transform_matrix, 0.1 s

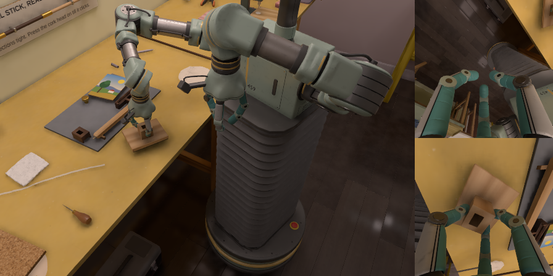R 419 -286 79, -3 -16 -99, -24 -96 16, 37, tips 0 -38 149, 16 14 150, -16 14 150. L 433 129 390, 0 0 -100, 0 -100 0, 24, tips 0 20 147, 17 -10 147, -17 -10 147. Base. Camera 862 524 921, -48 -51 -71, -72 69 0
right matrix: 0.970 -0.242 -0.029 0.419 -0.243 -0.957 -0.157 -0.286 0.010 0.159 -0.987 0.079; gripper: 0.037; thumb: 0.000 -0.038 0.149; index: 0.016 0.014 0.150; middle: -0.016 0.014 0.150
left matrix: 1.000 0.000 -0.002 0.433 0.000 -1.000 0.002 0.129 -0.002 -0.002 -1.000 0.390; gripper: 0.024; thumb: 0.000 0.020 0.147; index: 0.017 -0.010 0.147; middle: -0.017 -0.010 0.147
base: 0.000 0.000 0.000

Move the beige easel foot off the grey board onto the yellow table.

right matrix: 0.970 -0.241 -0.029 0.419 -0.243 -0.957 -0.157 -0.285 0.010 0.160 -0.987 0.077; gripper: 0.022; thumb: 0.000 -0.015 0.143; index: 0.009 0.000 0.146; middle: -0.008 0.001 0.145
left matrix: 1.000 0.000 -0.001 0.433 0.000 -1.000 0.001 0.130 -0.001 -0.001 -1.000 0.390; index: 0.018 -0.010 0.146; middle: -0.018 -0.010 0.146
